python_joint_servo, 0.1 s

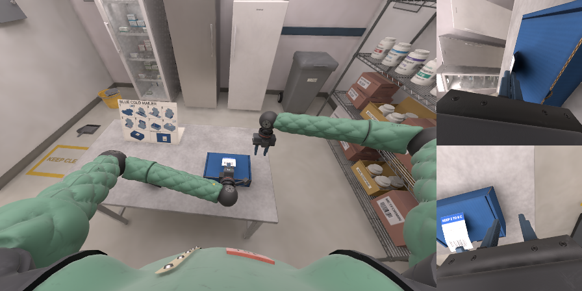R joints 72 53 -93 112 81 -82 66, 645 -240 164, -17 2 -99, -10 -100 0, 40. L joints 54 26 -107 122 -24 -96 10, 577 -61 142, 94 -9 -34, -34 3 -94, 0. Torso joints 857. Base. Head 0 49. Camera 141 -6 813, 65 0 -76, 0 -100 0
right.servo_j([1.251, 0.919, -1.629, 1.956, 1.417, -1.426, 1.145])
right.gripper.move(0.040)
left.servo_j([0.951, 0.445, -1.868, 2.131, -0.419, -1.680, 0.175])
left.gripper.move(0.000)
torso.move(0.857)
base.move(0.000, 0.000, 0.000)
head.move(-0.001, 0.849)

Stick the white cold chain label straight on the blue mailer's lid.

right.servo_j([1.249, 0.817, -1.634, 1.926, 1.409, -1.430, 1.216])
left.servo_j([0.928, 0.444, -1.884, 2.115, -0.447, -1.674, 0.191])
base.move(0.000, 0.000, -0.001)
head.move(0.002, 0.849)
